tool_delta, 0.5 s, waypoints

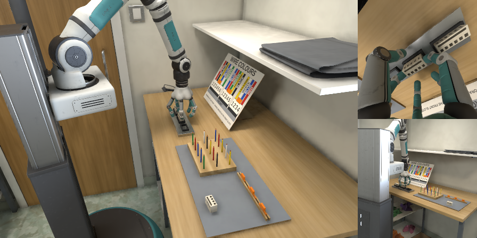R -3 573 1114, -1 100 1, 98 0 19, 75, tips 0 -51 147, 33 -11 147, 25 35 147, -25 35 147, -33 -10 147. Base. Camera 630, -2 48 88, 100 4 0

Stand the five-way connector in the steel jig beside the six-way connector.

R501500507500500500501t500500500i492501497m501501500r499501500l508501498
